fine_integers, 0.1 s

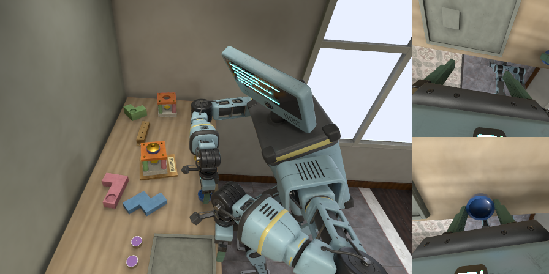R 388 106 874, 1 0 -100, 10 -100 0, 59. L 357 351 970, 0 0 -100, -10 -100 0, 110. Base. Camera 470 746 1717, -8 -76 -64, -100 4 7
38818,10607,87428,-31335,-1498,-127,5892,35667,35107,97010,-31353,1513,-21,11000,0,0,0

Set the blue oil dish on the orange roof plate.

40081,6554,89928,-31335,-1493,-89,5107,35676,35050,97028,-31346,1512,-19,11000,-2,-1,-1
